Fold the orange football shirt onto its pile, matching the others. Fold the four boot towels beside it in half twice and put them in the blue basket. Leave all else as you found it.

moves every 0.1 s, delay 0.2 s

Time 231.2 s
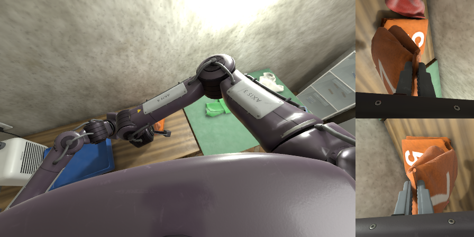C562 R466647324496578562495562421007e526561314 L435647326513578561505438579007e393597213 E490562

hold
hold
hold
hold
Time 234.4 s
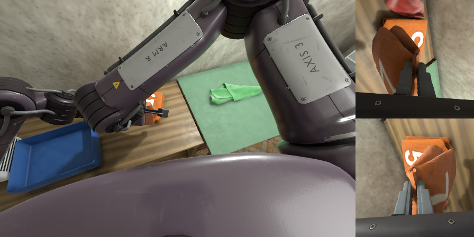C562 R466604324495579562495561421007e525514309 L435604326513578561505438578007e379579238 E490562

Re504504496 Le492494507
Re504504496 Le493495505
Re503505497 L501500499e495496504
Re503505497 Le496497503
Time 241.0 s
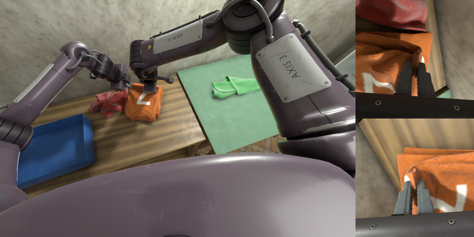C562 R469631368494591542494541409007e535531318 L438631371511591540506459591007e395571277 E490562

R502512510498500500500 L502512510497500500500
R502512509498500500500 L501512510497500501500
R501511510497500501500 L501512510497500501500
R502512509497500501500 L502511509
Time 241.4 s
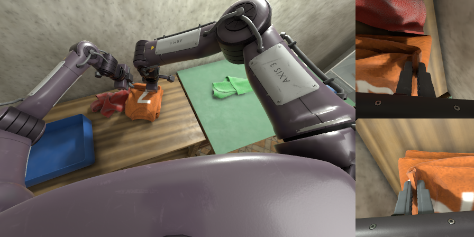C562 R469637373494592538494538408007e532537318 L438637375511592536506463593007e401571282 E490562

R503511509498500500500 L502510508498500500500
R502510507498500500500 L501510507497500500500
R501508506498500501500 L501509507
R502508506 L502508505499500501500
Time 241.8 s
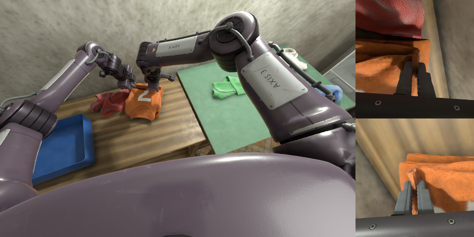C562 R469643378494594534494533406007e530542317 L438643380511594532506467594007e407570287 E490562

R502506505499500500500e494518497 L502505504499500501500
R502503501499500500500e495514498 L501502502
R502501499e495506499
hold
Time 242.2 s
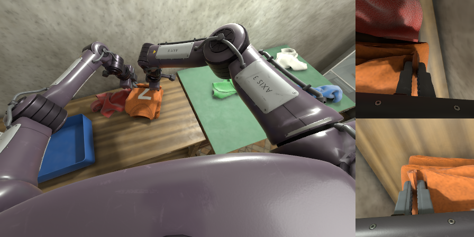C562 R469646380493595532494531405008e528548317 L438646382510595531506469595007e412570289 E490562

hold
L501499499
hold
hold
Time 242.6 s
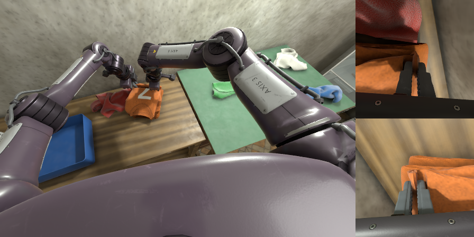C562 R469646380493595532494531405008e528547317 L438646382510595531506468595007e412570289 E490562

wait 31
R502500501502500500500 L501500501501500500500
R502501503504500500500 L501500503503500500500
R502501504504500500500 L501501503504501500500
R502501504504500499500 L501501503504501499500
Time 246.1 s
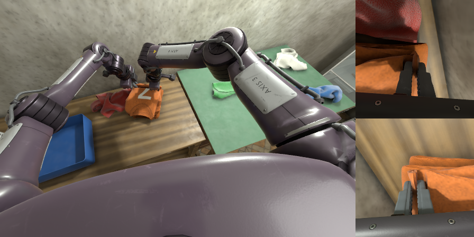C562 R469646381493594534494533406008e529547317 L438646383510594532506467594007e411570289 E490562

R502501505505500499500 L501500504505500499500
R501500504504500500506 L501500504505500500506
R502500503503500500500e501507499 L501500502503500500500
R502499503503500500512e500509500 L501498502503500500512
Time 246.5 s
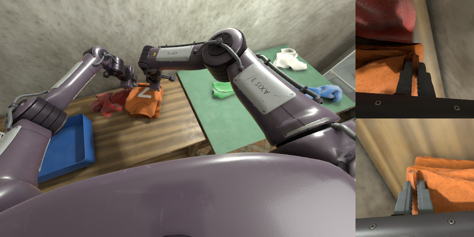C562 R469646383494592540494539408008e528548317 L439646385512592538506461592007e409572287 E490562

R502499503503500500500e500509500 L501498503
R502498502503500500508 L501498503502500500515
R502498501 L501498501503500500500
R501498501502500500500 L501498501503500500500
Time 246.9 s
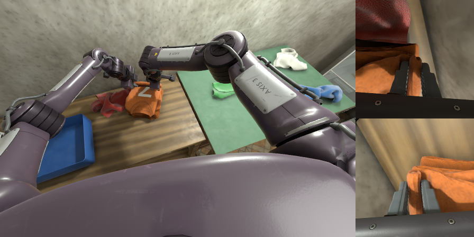C562 R470646385494590543494543410025e530549317 L439646387512590541506458590025e408572286 E490562

R501499503503500500500 L501498503502500500500
R502499505503500500500 L502499505502500500500
R502499506502500500500 L502499506503500500500
R502499506502500500500 L502499505
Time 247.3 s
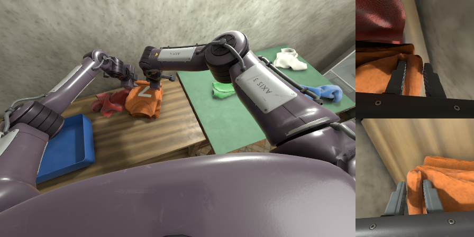C562 R470645386494588547494546412026e530549317 L439645388512589545506454589026e408573286 E490562

R501499505503500500500 L501499505502500500500
R502498505 L501497505503500500500
R502494501e499505500 L501493500
R502488496501500500500e504500502 L501488496
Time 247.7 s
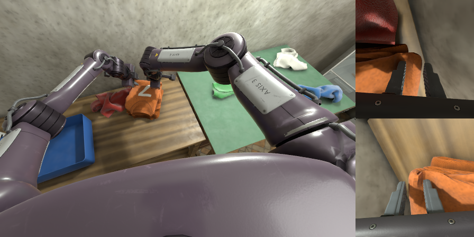C562 R470645389494587550494549413026e529550317 L439645391512587548506451587026e408573286 E490562

R502486494e505495502 L501486495
R501485494e502496502 L501485494
R501486495e500496501 L500486494
R500486495 L500486495
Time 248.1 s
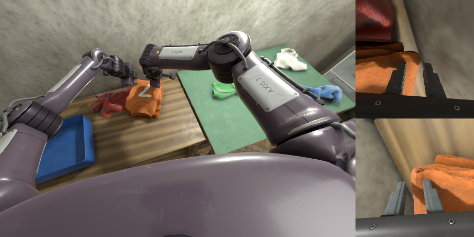C562 R470641388495586550495550414026e532548318 L439641390512587549506450587026e405573285 E490562

R501485495 L501485496
R502488494 L501488494
R501492497 L501491496
hold
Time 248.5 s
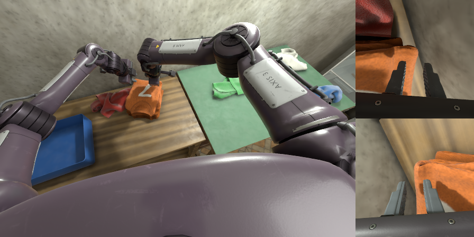C562 R470634386495586550494550414026e535544319 L439634388512586549506450587026e403571284 E490562

R501499499
hold
R501498499 L501498499
R501494499e496498499 L501494499e503495503
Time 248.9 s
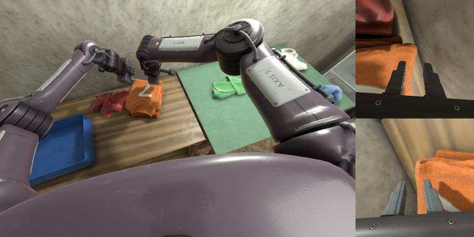C562 R470634386495586550495550414026e535544319 L439634388512587549506451587026e403570284 E490562

R501487498e496490499 L501487499e503487503
R502479498e497484499 L501479498e503481503
R502474499e497481499 L501474498e503478503
R502476499e497482499 L501475498e504479503
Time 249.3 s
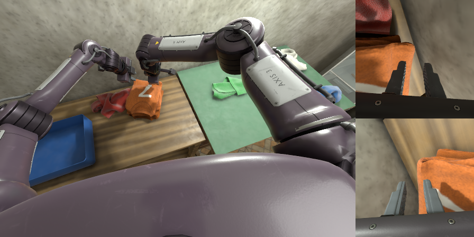C562 R470633386495586550495550414026e535543319 L439633388512586549506450587026e403570284 E490562

R501479498e496483499 L501478499e504479503
R501481498e496483499 L502481499e504480503
R501480499e496484499 L501480499e504480503
R502480499e496484499 L501480499e504480503
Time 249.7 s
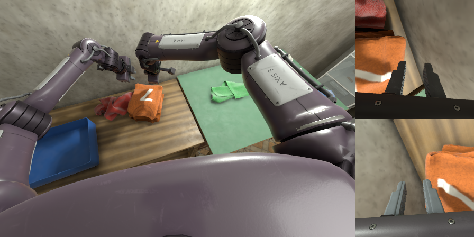C562 R470632386495586550494550414026e535543319 L439632388512587549506450587026e402570284 E490562

R502484499e496486499 L501484499e504482502
R502492498e495493499 L501492498e504488502
L501498498
hold
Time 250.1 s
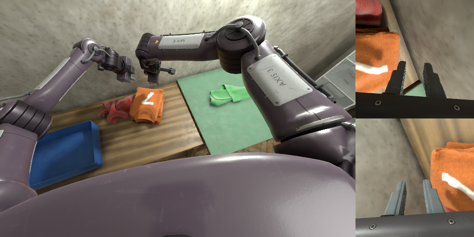C562 R470633386495586550495550414026e535544319 L439633388512586549506450587026e403570284 E490562

R501498500
hold
R502498498500500500510 L502498498500500500510
R508500495 L503499494500499500500
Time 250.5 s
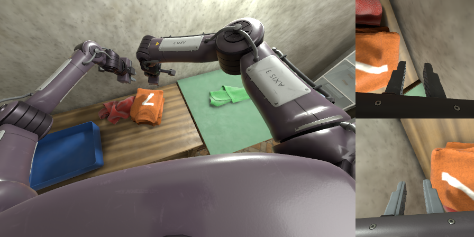C562 R470634386495586550495550414026e535544319 L439634388512587549506451587026e403570283 E490562

R515502492499499500500 L505501489499498501500
R522503489498498499500 L507503485498497502500
R526503487497498499500 L508504482497497502500
R529504485497498499500 L509504480497496502500
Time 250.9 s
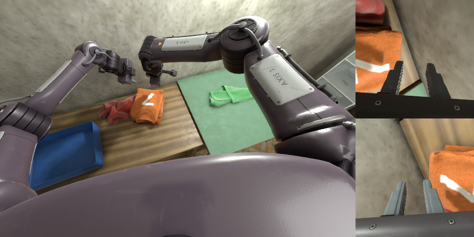C562 R474634384494587549496549413028e541542320 L440634385510587548504451587036e402571282 E490562

R530505484497498499500 L509505479497496503500
R532506483497497499500 L510505478497496503500
R533506483497497499500e528495500 L510505477497495503500
R532505483496498499500 L510505477497495502500
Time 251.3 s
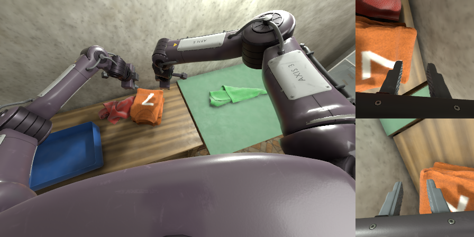C562 R488637376494589545500545411036e554541321 L444637375504590544500456590036e401573281 E490562

R531505483496498499500 L509505477497496502500
R530505484497497499500 L508505479497496502500
R528505485497497499500 L508505480497496502500
R524504487 L508504483498497502500
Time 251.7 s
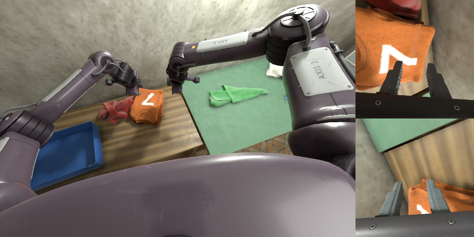C562 R501639370494591540504540409036e567539320 L447639366498592540495460591036e401576280 E490562

R519503489498499499500 L506503486498498502500
R511502493 L503501491
R504500497 L500500496499499501500
hold
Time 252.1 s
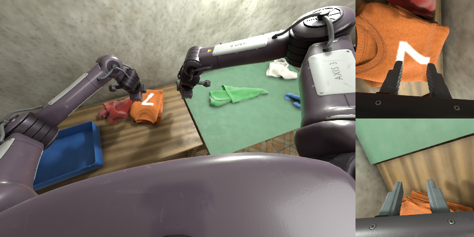C562 R509641365494593537507538408036e574538319 L450641360494593537493462592036e402577280 E490562

L500499499
hold
hold
hold
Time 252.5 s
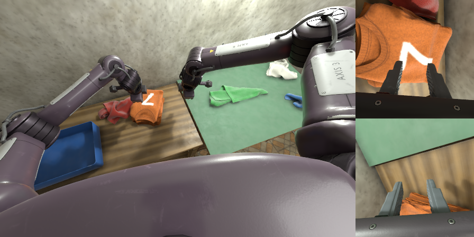C562 R510641365494593537507537407036e575538318 L450641360493593537493463593036e403577280 E490562

L500498498
hold
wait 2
Re502509500
R499499499e508520498 Le502500501
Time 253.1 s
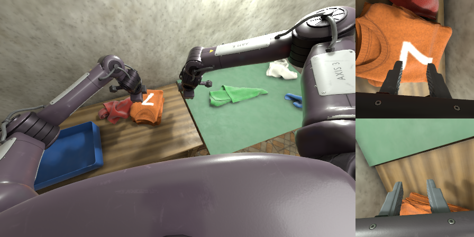C562 R510641365494593537507537407036e575538318 L450641360493593537493463593036e403577280 E490562

Re510529497
Re510530496
Re508529495
Re507529494
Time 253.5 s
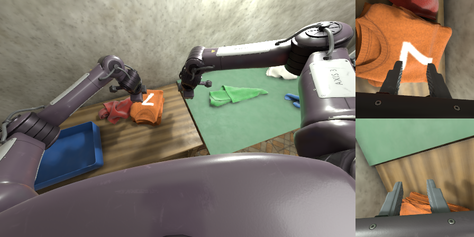C562 R509641365494593537507537407036e579549317 L450641360493593537493463592036e403578280 E490562

Re505529493
Re505538490
Re502532491
Re500528491
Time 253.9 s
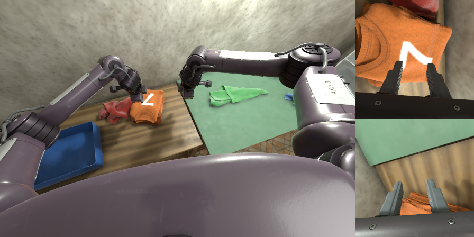C562 R509642365494593537507537407036e582562314 L450641360493593537493463593036e403578280 E490562

Re498529490
Re496538486
Re495532487
Re493526489
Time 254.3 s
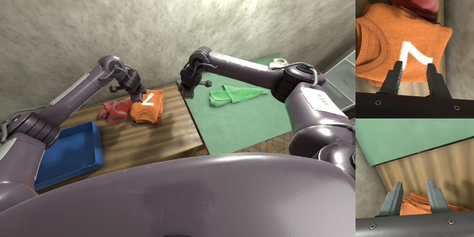C562 R509642365494593537507537407036e582574309 L450641360493593537493463593036e403578280 E490562

Re489533485
Re488530485
Re487525487
Re485524487
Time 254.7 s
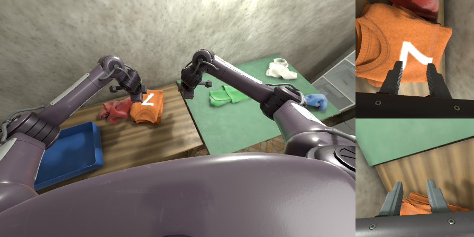C562 R509642365494593537507537407036e578586304 L450641360493593537493463593036e403578280 E490562

R500499499500500500500e488518490
Re494508496
hold
hold
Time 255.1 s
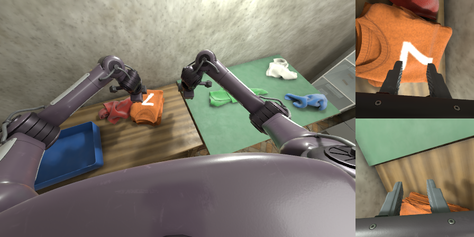C562 R509642365494593537507537407036e574593299 L450641360493593537493463593036e403578280 E490562

hold
hold
R496499499501499501500
R491499499503497502500e497505496
R486499499504496502500e495509493
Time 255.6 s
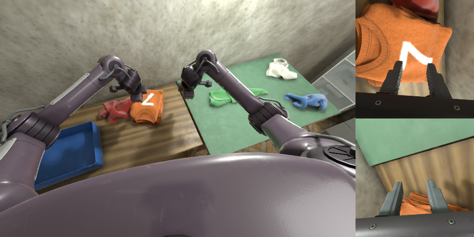C562 R509641366493593537507538408036e574593299 L450641360493593537493463593036e403578280 E490562

R482498500505495502500e494510491
R481497501506495502500e494512489
R481496500507495502500e494514486
R482495499507496502500e494516483
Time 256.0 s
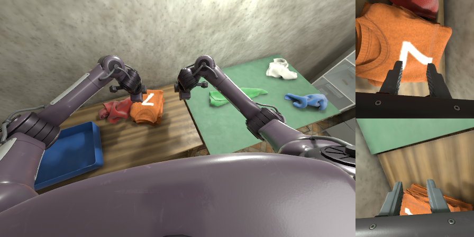C562 R501641366488589543512544411036e572598295 L450641360493593537493463593036e403578280 E490562

R485494499507497501500e494517480
R491495498507498499500e494517477
R497496496505499498500e494517476
R504497494503500497500e494516474
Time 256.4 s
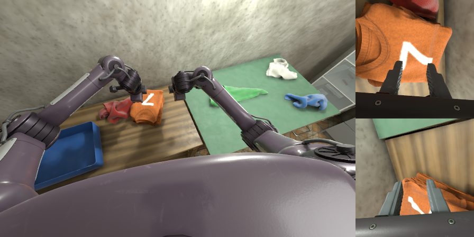C562 R495639366485585551516553417036e569606285 L450641360493593537493463593036e403578280 E490562

R511499492501501497500e494515473
R517503488498502496500e494513472
R521506485496502495500e493511472
R523508481494502496500e493510472
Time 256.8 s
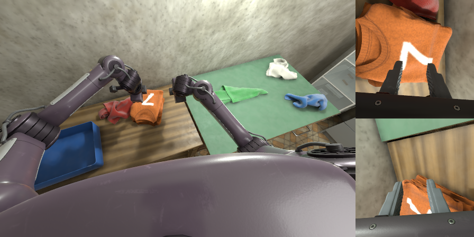C562 R499640363489585551517553417036e566613273 L450641360493593537493463593036e403578280 E490562

R525510478492502497500e494508474
R525511475491502497500e494506476
R523511475490501498500e494505477
R520511475490501499500e494504480
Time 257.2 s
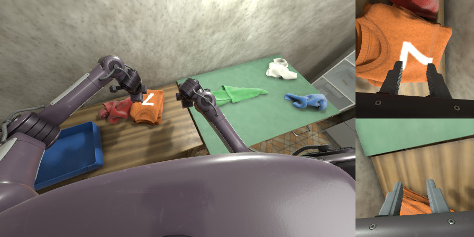C562 R510644354495591541517541411036e563617260 L450641360493593537493463593036e403578281 E490562

R517510475491501499500
R514508479493500500500
R510506484495500500500
R506503489497500500500e499500497
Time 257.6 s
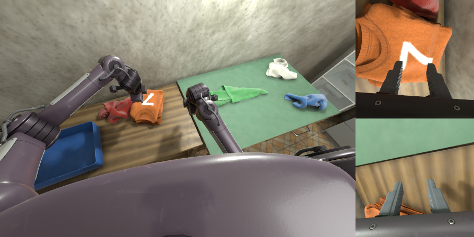C562 R517648344496596529517529406036e561618250 L450641360493593537493463593036e403578281 E490562

R503501495498500500500e500500501
Re499500502
hold
hold
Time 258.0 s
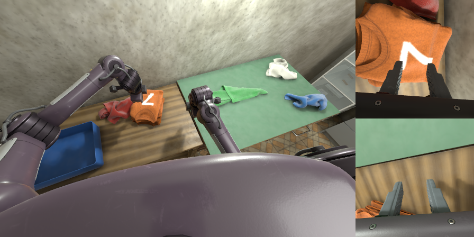C562 R519650341496597525517526405036e561618249 L450641360493593537493463593036e403578281 E490562

hold
L502499499501501499500
L508500501502502499500
L516500503504504499500e505507499
L524499505506506498500e507514496
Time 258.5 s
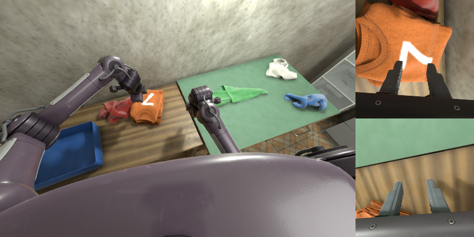C562 R519650341496597525517526405036e561618249 L450641360494592538494462592036e403578280 E490562

R501499499 L530497506508508497500e509518493
L533494507509508497500e510521491
L534491507511508497500e512524488
L532489506511506498500e514527485
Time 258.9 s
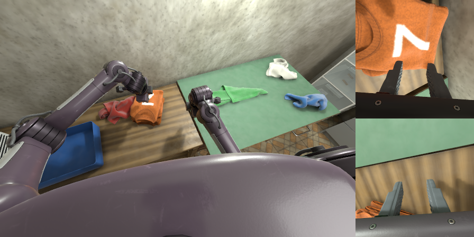C562 R519650341496597525517526405036e561618249 L461641363501588547501453588036e406586277 E490562

L526487505511503499500e516529481
L518486502510501500500e516529477
L507488498507498501500e517529474
L495491494504496502500e518528471
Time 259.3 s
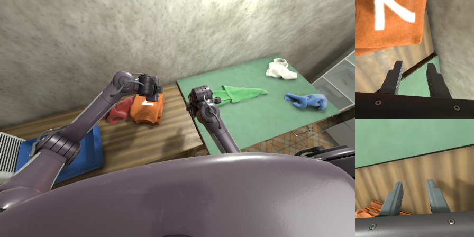C562 R519650341496597525517526405036e561618249 L474636366507580560506440580036e413598269 E490562

L484496489501494502500e518525469
L476502483497492502500e518522467
L470508476493491503500e519520467
L467513469490492502500e518516467
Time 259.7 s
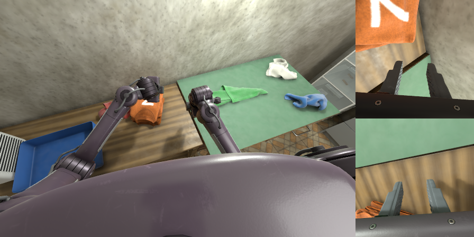C562 R519650341496597525517526405036e561618249 L469634362500579561500439579036e422610255 E490562

L467517464488493501500e517513468
L469519461486493500500e516510470
L473520460486494499500
L478518462487496498500
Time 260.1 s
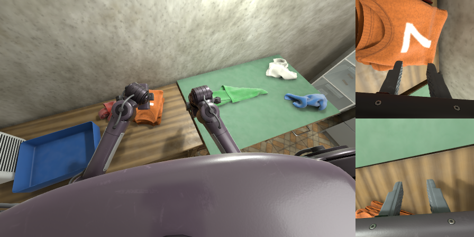C562 R519650341496597525517526405036e561618249 L454641347493589545491454589036e430616239 E490562

L482515465489497497500e511503480
L487512471491497497500
L493508478494498498500
L496504487496499499500
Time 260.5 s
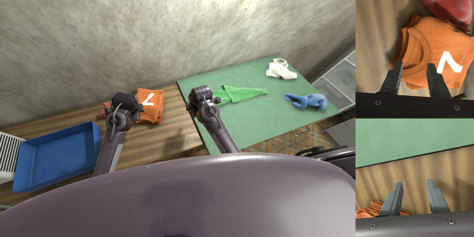C562 R519650342496597525517526405036e561618249 L447648333495595530485469594036e435618229 E490562

L498501495
L500500499
hold
L500499499
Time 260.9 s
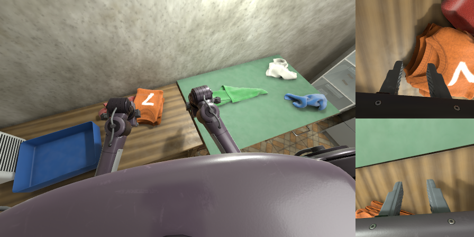C562 R519650342496597525517526405036e561618249 L445650329496597525483474595036e436618228 E490562

hold
B496495502
B488485505
B479472509
B472463513
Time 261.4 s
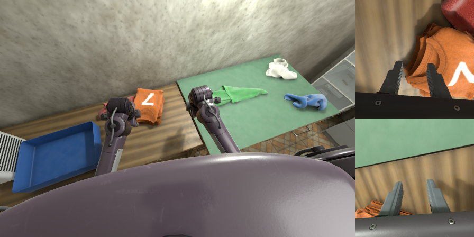C562 R519650341496597525517525405036e564618248 L446650328496597525483475595036e439618226 E490562

B468457515
B467456515
B470459513
B475466511
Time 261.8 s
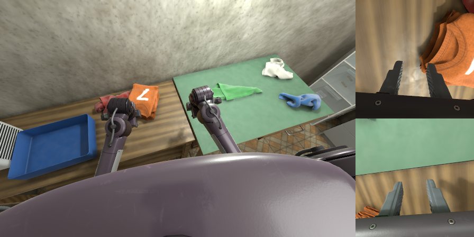C562 R519649342496597525517526405036e560618250 L445649328496597526483474595036e435618228 E490562

B483476508
B492489504
B499496501
B501494501
